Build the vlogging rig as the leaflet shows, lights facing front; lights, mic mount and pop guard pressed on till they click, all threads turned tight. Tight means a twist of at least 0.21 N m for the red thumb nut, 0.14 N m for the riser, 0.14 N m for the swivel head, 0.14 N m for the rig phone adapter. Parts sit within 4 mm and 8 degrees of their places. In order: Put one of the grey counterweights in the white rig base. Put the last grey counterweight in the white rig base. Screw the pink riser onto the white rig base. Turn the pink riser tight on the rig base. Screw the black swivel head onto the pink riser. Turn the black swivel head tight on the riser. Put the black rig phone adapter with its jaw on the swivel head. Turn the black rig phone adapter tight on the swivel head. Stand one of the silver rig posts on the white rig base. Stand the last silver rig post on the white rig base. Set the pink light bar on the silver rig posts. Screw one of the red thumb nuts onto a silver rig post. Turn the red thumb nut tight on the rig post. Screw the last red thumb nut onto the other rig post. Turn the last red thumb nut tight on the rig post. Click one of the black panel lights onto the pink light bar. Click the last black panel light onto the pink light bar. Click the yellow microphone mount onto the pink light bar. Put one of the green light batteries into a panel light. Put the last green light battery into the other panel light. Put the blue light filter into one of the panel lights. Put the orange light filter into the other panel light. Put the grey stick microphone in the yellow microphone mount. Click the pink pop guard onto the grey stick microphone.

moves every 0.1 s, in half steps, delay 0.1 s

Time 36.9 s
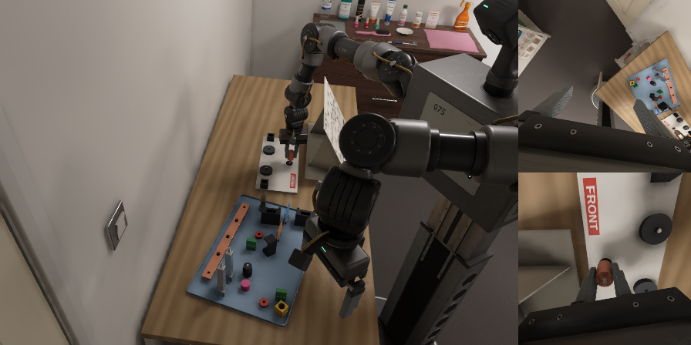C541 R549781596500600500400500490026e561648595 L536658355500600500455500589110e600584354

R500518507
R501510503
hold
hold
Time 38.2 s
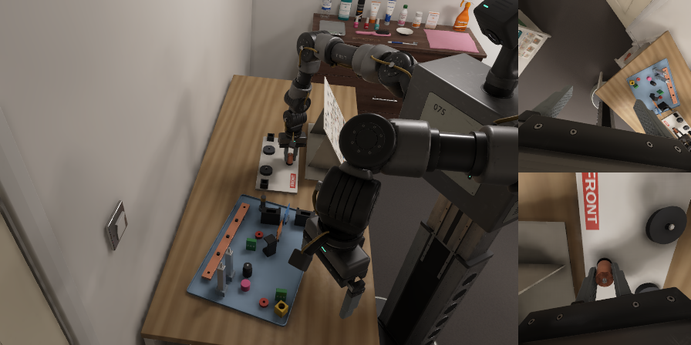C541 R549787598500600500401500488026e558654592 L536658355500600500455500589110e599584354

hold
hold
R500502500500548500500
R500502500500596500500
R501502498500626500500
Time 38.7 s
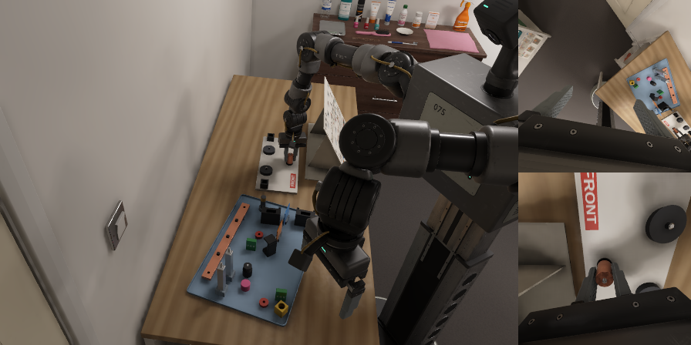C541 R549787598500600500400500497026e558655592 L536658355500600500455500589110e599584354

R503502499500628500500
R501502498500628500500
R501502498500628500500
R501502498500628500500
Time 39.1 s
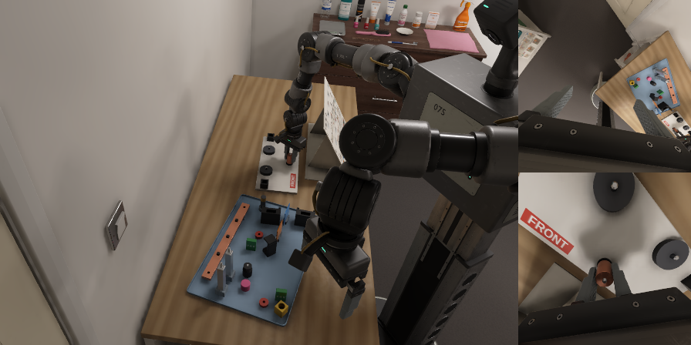C541 R549787598500600500432500573026e559655592 L536658355500600500455500589110e600584354

R501502498500628500500
R501502498500628500500
R501502498500630500500
R501502498500630500500
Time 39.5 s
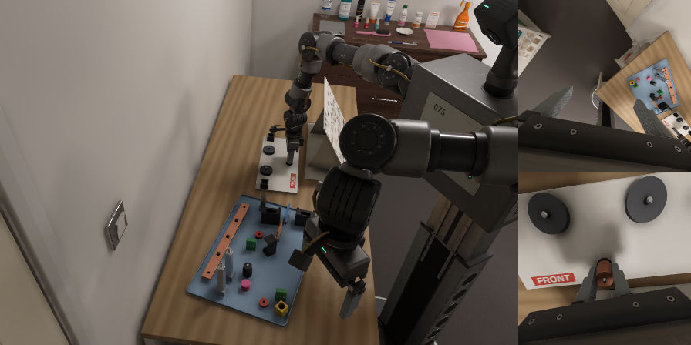C541 R549787598500600500512500599026e560655593 L536658355500600500455500589110e599584354

R501502498500630500500
R501502498500628500500
R501502498500628500500
R501502498500628500500
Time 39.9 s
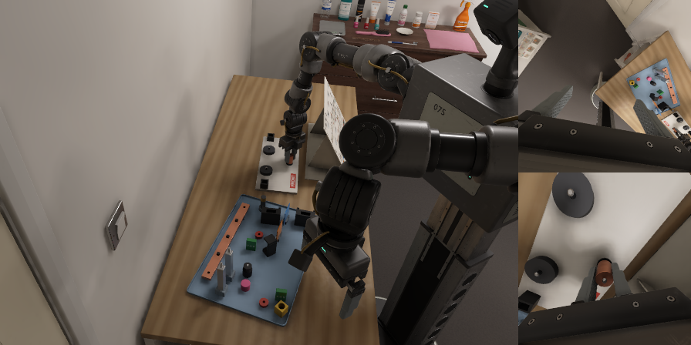C541 R549787598500600500584500555026e561655593 L536658355500600500455500589110e599584354

R501502498500628500500
R500502500500626500500
R500502500500628500500
R500502500500630500500e497502498
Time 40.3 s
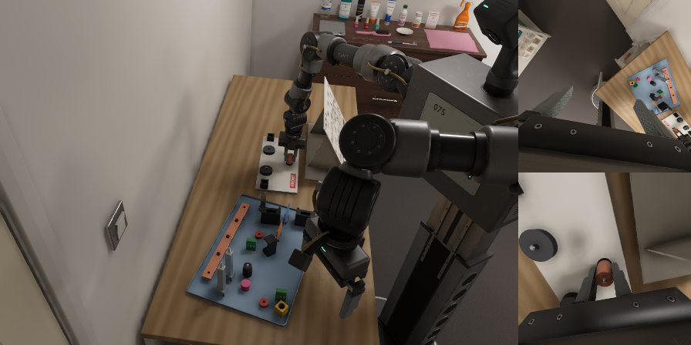C541 R549787598500600500596500473026e561655593 L536658355500600500455500589110e599584354

R500502500500630500500
R500502500500628500500
R500502500500628500500
R500502500500628500500
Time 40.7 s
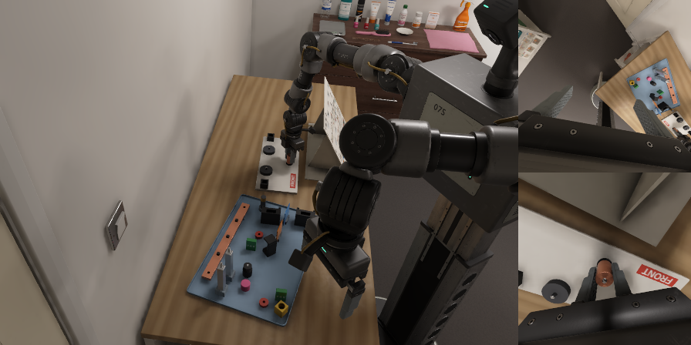C541 R549787598500600500541500409026e561655593 L536658355500600500455500589110e600584354

R500502500500628500500
R500502500500628500500
R500502500500620500500
R500502500500580500500
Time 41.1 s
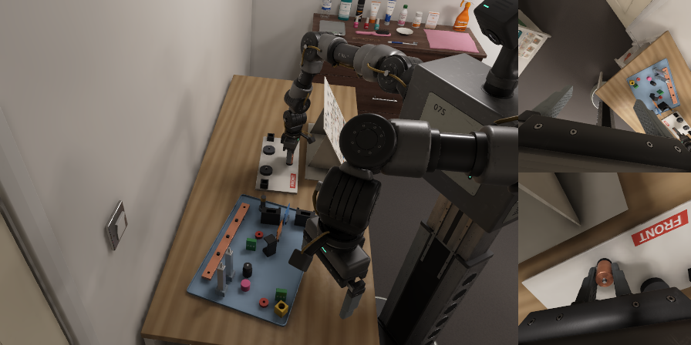C541 R549787598500600500457500410026e562655594 L536658355500600500455500589110e599584354

hold
R500502500500508500500
hold
hold
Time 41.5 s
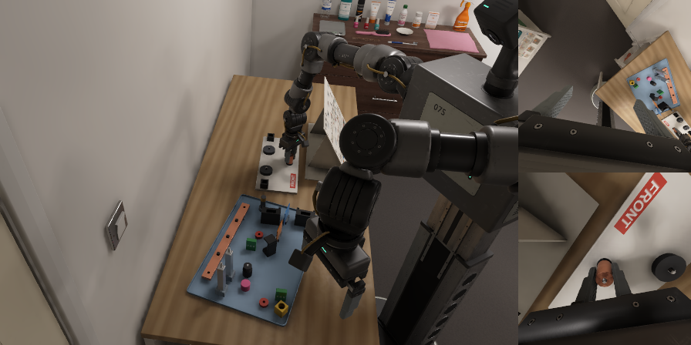C541 R549787598500600500428500431026e562656594 L536658354500600500455500589110e599584354

R500502500500498500511
hold
hold
R500500500
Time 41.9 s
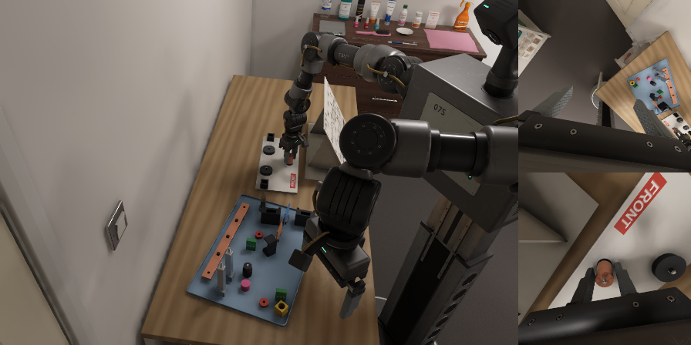C541 R549787598500600500428500431037e562656594 L536658355500600500455500589110e599584354

R500498500500474500500
R500498500500428500500
R500500500500390500500
R500500500500376500500
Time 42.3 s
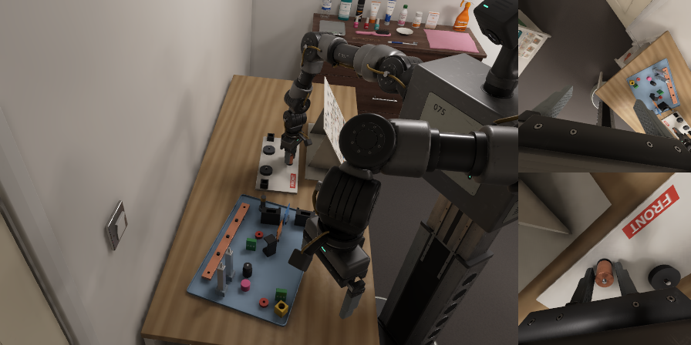C541 R549787598500600500452500412037e562656594 L536658355500600500455500589110e600584354

R501500498500374500500
R502500501500372500500e495498497
R502500501500372500500
R498500499500374500500
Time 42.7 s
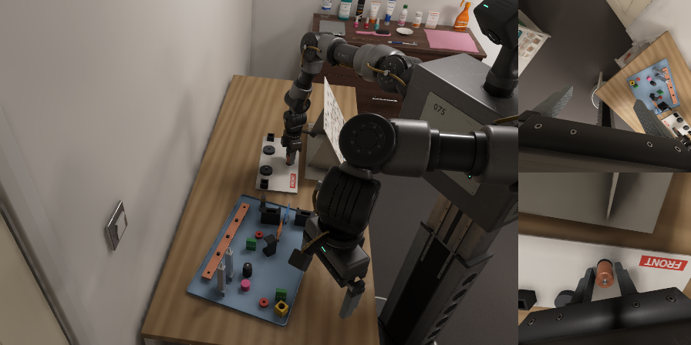C541 R549787598500600500534500406037e562656594 L536658355500600500455500589110e599584354

R501500498500374500500
R501500498500372500500
R502500501500372500500
R500500500500372500500
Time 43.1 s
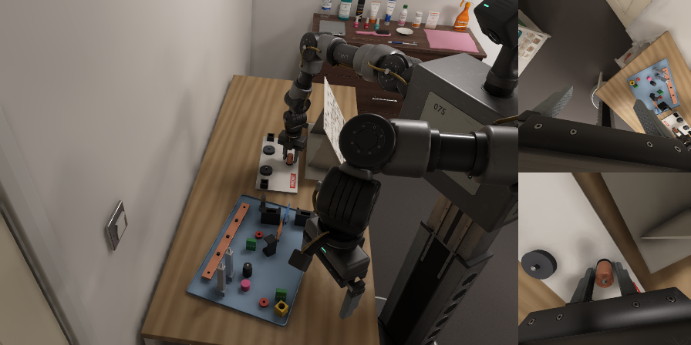C541 R549787598500600500594500465037e561656593 L536658355500600500455500589110e599584354

R500498500500374500500
R501498498500372500500
R500500500500372500500e491500496
R500500500500372500500
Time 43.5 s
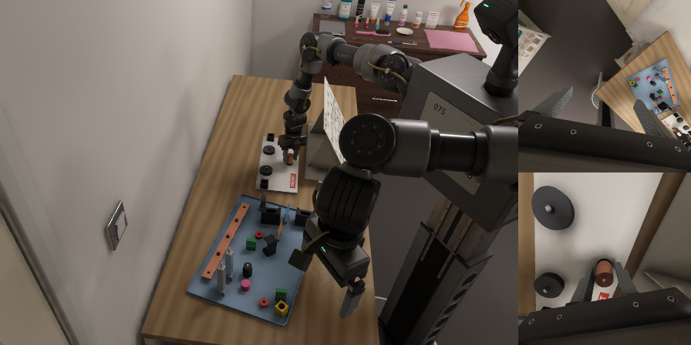C541 R550787598500600500588500548037e561655593 L536658355500600500455500589110e599584354

R498500499499372502500
R502498501500374500500
R503500499500372500500
R501500498500372500500
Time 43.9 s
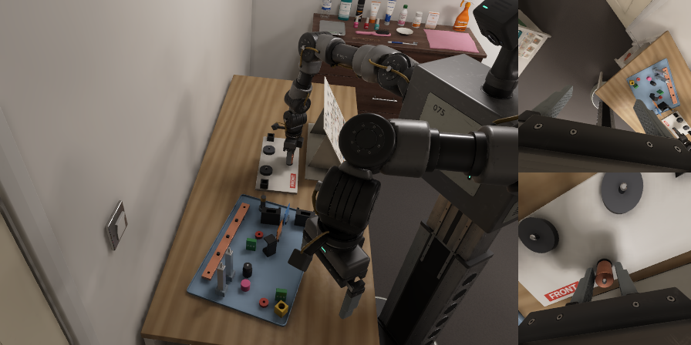C541 R549787598500600500521500598037e560655593 L536658355500600500455500589110e600584354

R500500500500372500500
R500500500500374500500
R500500500500372500500
R500500500500374500500
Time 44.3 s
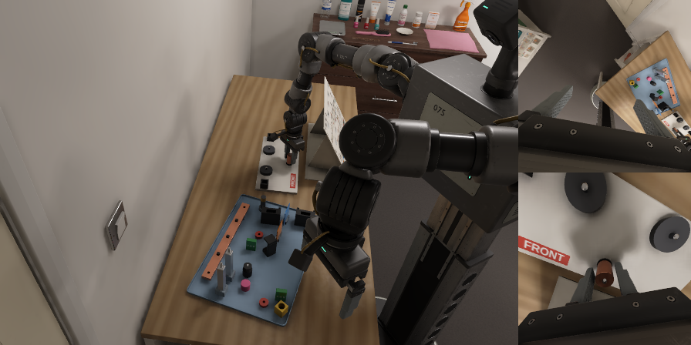C541 R549787598500600500439500579037e559655593 L536658355500600500455500589110e600584354

R500498500500374500500e492498495
R500498500500372500500
R499500497500398500478
R501502498500444500500
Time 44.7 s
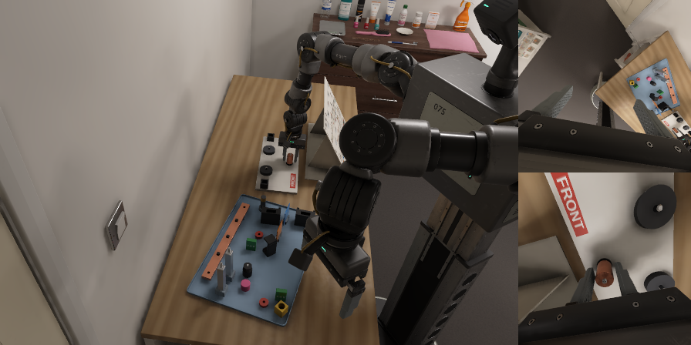C541 R549787598500600500400500506037e558655592 L536658355500600500455500589110e599584354

R500500500
hold
hold
hold
R502498501500526500500
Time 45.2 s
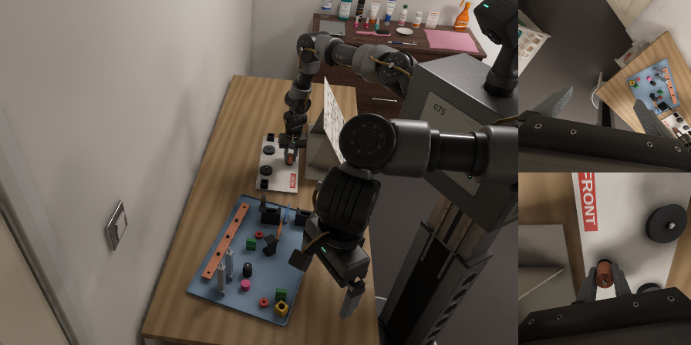C541 R549787597500600500400500492026e558655592 L536658355500600500455500589110e600584354

R502498501500572500500
R502498501500610500500
R502498501500626500500
R502498501500630500500
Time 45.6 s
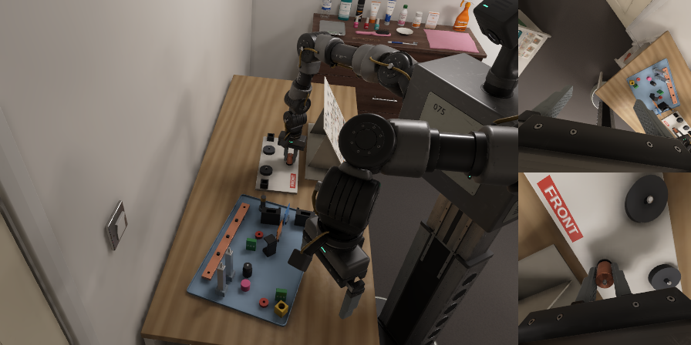C541 R549787597500600500409500542026e559655592 L536658355500600500455500589110e600584354

R502498501500630500500
R502498501500628500500
R503498499500628500500
R503498499500628500500
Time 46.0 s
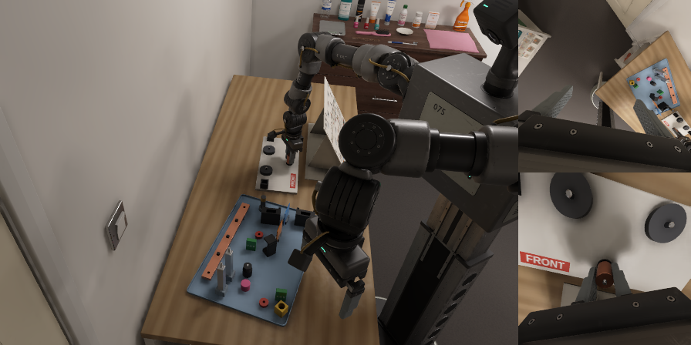C541 R549787598500600500474500596026e559655592 L536658355500600500455500589110e600584354

R503498499500628500500
R503498499500630500500
R503498499500630500500
R503498499500630500500
